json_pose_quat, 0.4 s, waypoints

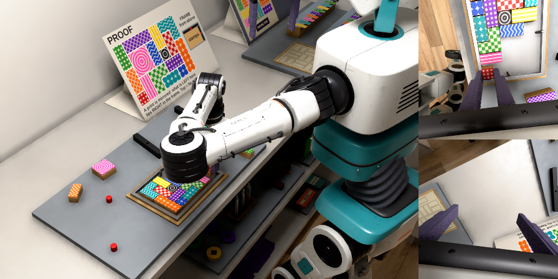R 498 -82 263, 1 1 -100, 26 97 1, 128. L 281 333 74, 0 0 -100, 96 29 0, 23. Base. Camera -518 945 992, 61 -47 -63, -61 -79 0
{"right": {"position": [0.498, -0.082, 0.263], "rotation": [0.006, 0.132, 0.991, 0.004], "gripper": 0.128}, "left": {"position": [0.281, 0.333, 0.074], "rotation": [0.001, 0.595, 0.804, 0.001], "gripper": 0.023}, "base": [0.000, 0.000, 0.000]}

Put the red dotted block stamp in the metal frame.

{"left": {"position": [0.280, 0.333, 0.052], "rotation": [0.002, 0.595, 0.803, 0.002], "gripper": 0.012}}
